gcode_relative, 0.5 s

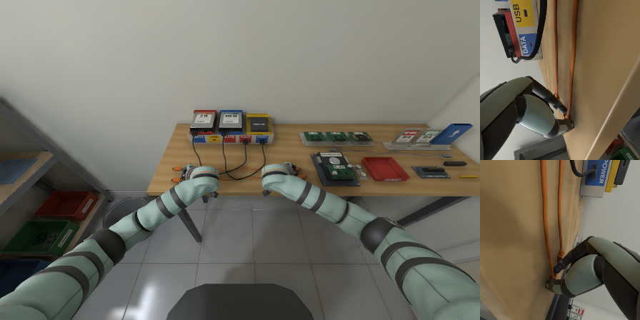R 533 -227 830, 1 -73 -68, 100 -2 3, 5, tips 12 27 105, 13 52 105, 5 36 62. L 519 228 830, -3 73 -68, -100 -7 -3, 5, tips 12 -27 104, 13 -52 105, 5 -36 62. Base. Head 0 40. Camera 153 0 1349, 67 0 -74, 0 -100 0

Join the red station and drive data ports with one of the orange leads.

T1 G91 G1 X0.0 Y0.0 Z0.0 A0.0 B0.0 C0.0 S0.0
T1 M100 (thumb) -0.6 6.2 -0.1
T1 M100 (index) 0.7 -5.6 -0.1
T2 G91 G1 X0.0 Y0.0 Z0.0 A0.0 B0.0 C0.0 S0.0
T2 M100 (thumb) 0.2 -5.1 -0.3
T2 M100 (index) 0.1 4.4 -0.1
